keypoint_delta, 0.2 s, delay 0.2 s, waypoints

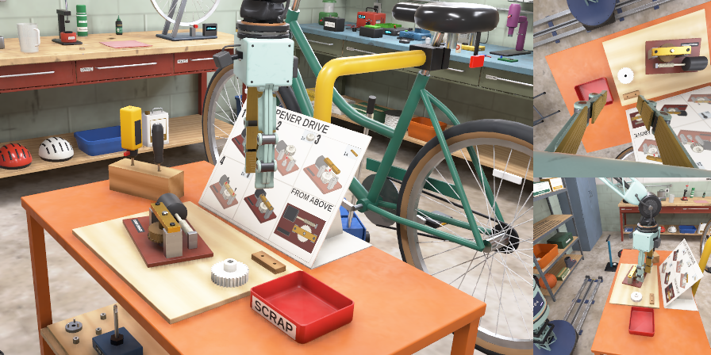R 1 382 1083, 1 100 -1, -24 1 97, 76. Camera 1474, 1 35 94, 100 -4 0

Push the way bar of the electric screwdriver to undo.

R413490619482501500516500505
